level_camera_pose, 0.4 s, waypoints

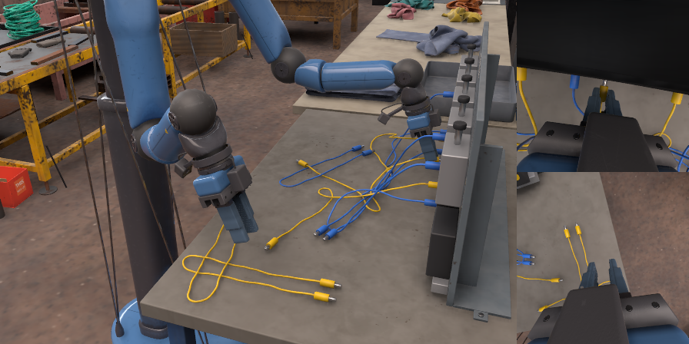R -43 509 767, 33 93 -17, -45 -1 -89, 24. L 425 604 1236, 32 94 -14, -38 0 -92, 13. Base. Camera 681, -2 46 89, 100 4 0
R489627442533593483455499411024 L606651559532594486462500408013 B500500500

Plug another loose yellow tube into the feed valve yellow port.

L609651558532594486462500408000
